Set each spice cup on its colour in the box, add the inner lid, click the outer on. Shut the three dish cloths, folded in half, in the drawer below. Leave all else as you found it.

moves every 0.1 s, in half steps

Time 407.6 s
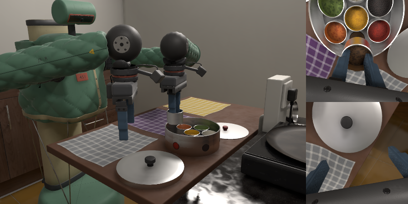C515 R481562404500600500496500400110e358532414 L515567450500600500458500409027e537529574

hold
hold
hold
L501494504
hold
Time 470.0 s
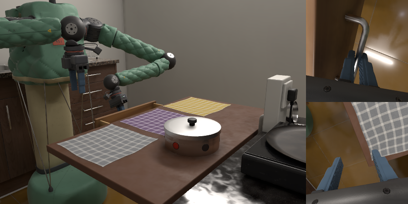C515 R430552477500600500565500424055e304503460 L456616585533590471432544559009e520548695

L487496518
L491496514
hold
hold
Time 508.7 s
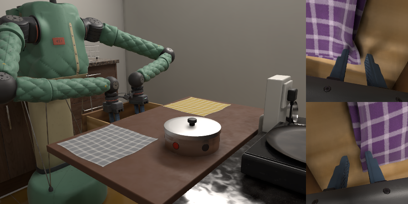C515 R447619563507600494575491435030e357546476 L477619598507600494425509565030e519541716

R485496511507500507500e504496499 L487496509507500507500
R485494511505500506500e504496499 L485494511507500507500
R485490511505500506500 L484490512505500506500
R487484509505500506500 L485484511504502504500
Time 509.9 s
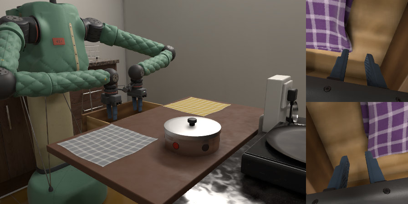C515 R443608566500600500575500434030e358542475 L474608601500600500425500566030e521537716

R497490500 L499490501
L497494500
L497496500
hold
hold
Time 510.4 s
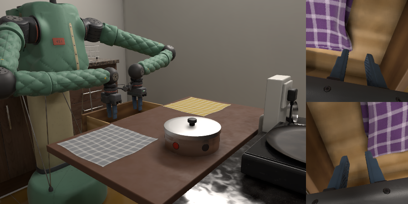C515 R443607566500600500575500434030e358541474 L474607601500600500425500566030e521537716

R499496499500500500515 L500490500500500500515e504492496
L501480499
R499498496 L504464499
L507448499
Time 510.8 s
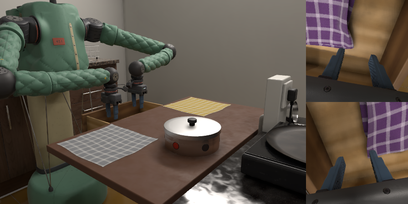C515 R443607565500600500575500434045e358541474 L475603601500600500425500566045e522534716

R497498494 L511430498
R499498493 L516414494
R500498492 L524412494
R500498492 L536416491
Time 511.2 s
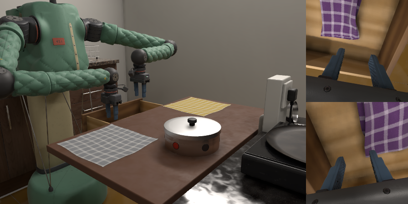C515 R444608564500600500575500434045e357541474 L478588600500600500425500566045e523528717

R500498492 L554440491e508464509
R499498493 L571460486499500501500
R499498493 L583480486
R499500493 L588490486500502500500
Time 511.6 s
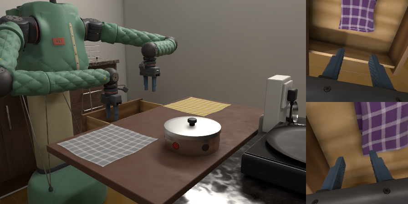C515 R444608563500600500575500434045e356540473 L492579598499600500425499566045e524521720

R500498492 L590492485
R500498492 L587490485
R499498490 L585492486499502499500
R497498491 L588492486e505492487
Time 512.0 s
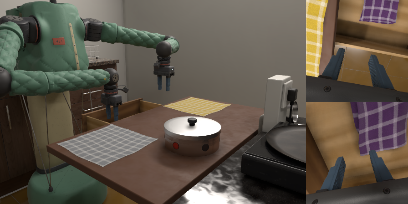C515 R444608561500600500575500434045e355540473 L513578594499600500426500567045e524520720

R499498493 L587492485e506492483
R500498492 L590490485e506494478
R500500492 L585492486501502499500
R499500490 L587492485
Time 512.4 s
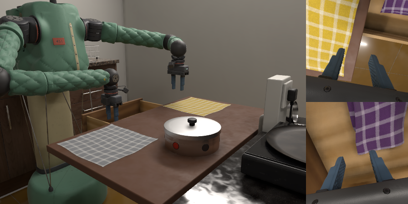C515 R445608559500600500575500434045e354539473 L530577592499600500426500568045e525517718

R497500491 L587492485500502497500
R500498492 L587492488499502499500
R499498493 L588490486
R499498493 L588490486
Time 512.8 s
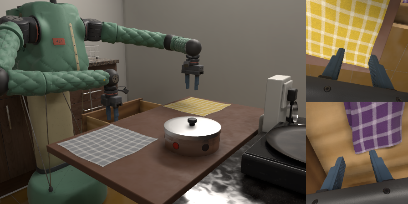C515 R445608557500600500575500434045e353539472 L549576589499600500427500569045e526517714

R499498493 L588492484500502497500e509498454
R500498492 L584492488e509494454
R499498493 L573492487
R499498496 L555492492
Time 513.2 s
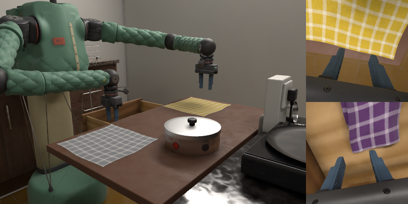C515 R445608556500600500575500434045e353539472 L567575586500600500428500569045e528516707

R497498497 L537492493
L520494495
R499496499 L507496499500502500500
hold
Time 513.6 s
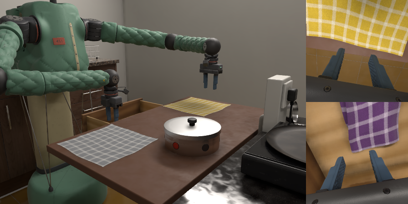C515 R445608555500600500575500434045e352539472 L573575585499600500428500570045e528516704

hold
L497496500
hold
R497500500 L490496501
L480496502
R497500500 L463496504
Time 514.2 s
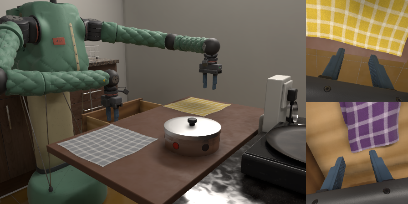C515 R445609555500600500575500434045e352539472 L571575585500600500428500570045e528516705

R497500500 L446496506500498500500
R497504500 L427498510
R499506501 L413498512e496504520
R499506501 L406498513500498500500
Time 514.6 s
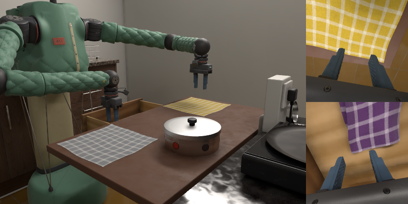C515 R445610555500600500575500434045e352539472 L560575587500600500428500569045e527516711

R499504501 L405496512
R499506499 L403496513500498500500
R497506500 L406496513
R497506500 L406498513
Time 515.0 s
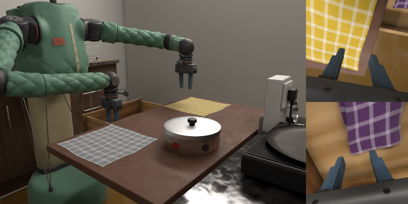C515 R445611555500600500575500434045e352540472 L538575590501600499427501568045e526517716

R499506501 L403498513500498500500e498502504
R500506500 L403498513
R500506500 L405496512
R497506500 L405498512501498501500
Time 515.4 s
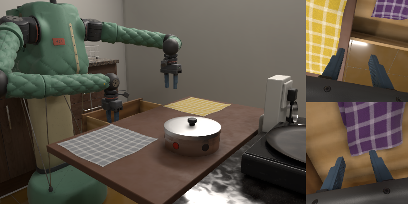C515 R446613555500600500575500434045e352541472 L519575593501600499426501567045e525517719

R499506501 L405498512
R499504501 L406498513
R499504501 L406498513500498500500
R497506500 L406502513
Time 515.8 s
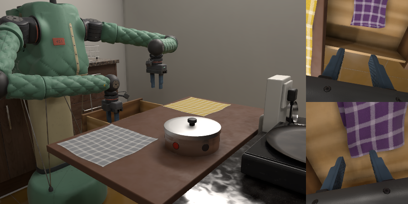C515 R446615555500600500575500434045e352542473 L502575595501600500425501567045e525520719

R497506500 L408510512e502514482
R497506500 L418530511
R500506500 L433550510501498501500
R500506500503498500500 L453574508
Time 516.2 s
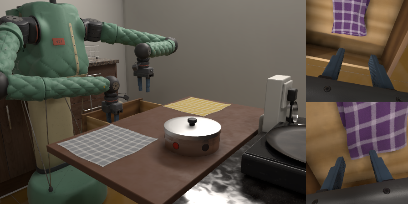C515 R445616555500600500575500434045e352543473 L484580598501600500425501566045e524524716

R499504501e504498502 L477584502
R497504500500500500500 L492590500
R499504499 L497588500
R497506500 L499590501
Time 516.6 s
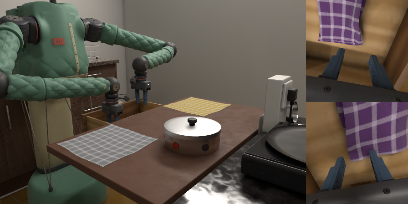C515 R446618555500600500576501435045e352543473 L480600598500600500424500565045e522532716

R499506501 L499590501
R499506501 L497574500499500499500e492530491
L499558499
R497500500 L499538499
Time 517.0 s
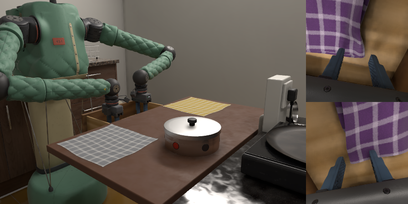C515 R446620556500600500576501435045e352543474 L480617598500600500424500565045e520539715

R497500500 L497524500
L497508500
hold
hold
hold
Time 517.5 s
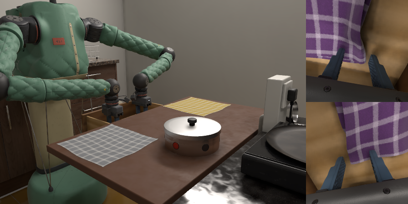C515 R446620556500600500576501435045e352544474 L480620598500600500424501565045e520540715

L499498501
R499500499 L499500501
R497502500 L497502500
R497502500
R499502501 L499500499
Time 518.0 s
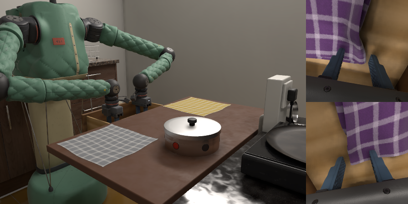C515 R446621555500600500576501435045e352544474 L480621598501600500424501565045e520541715

R499502501 L500500500
R497502500
R497502500 L497500500
L497502500
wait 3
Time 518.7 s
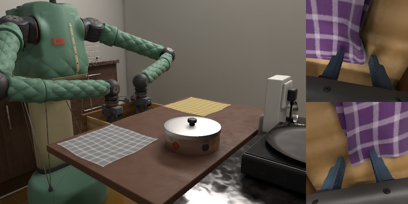C515 R446621555500600500576500435045e352544474 L480621598501600499424501565045e520541715

L499500501
hold
hold
R497502500500500500497 L497500500500500500497
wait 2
R497500500501500501497 L497500500501500501497
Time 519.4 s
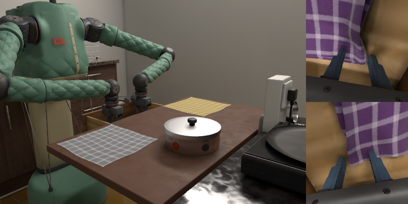C515 R446621555500600500576500435042e352544474 L480621598501600499424501565042e520541715

hold
R497500500501500501497 L497500503501500501497
hold
R496500501500500500497 L497502500500500500497
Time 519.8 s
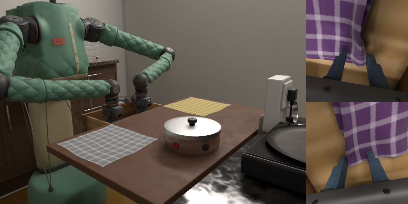C515 R446621555500600501576500435037e352544474 L480621598500600500424501565036e520541715

L497502500
R497502500500500500497 L496500501500500500497
hold
R497500500500500500497 L499500501501500501497
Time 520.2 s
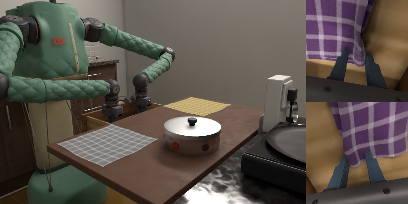C515 R446621555500600500576500435031e352544474 L480621598501600499424501565030e520541715

L499502501
R497502500500500500497 L497502500500500500497
hold
R497502500501500501497 L497500503501500501497
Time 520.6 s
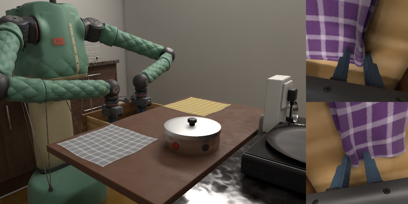C515 R446621555501600500576500435025e352544474 L480621598501600499424501565024e520541715

hold
R496502501500500500497 L497502500500500500497
L497502500
R496500501500500500497 L496500501501500499497
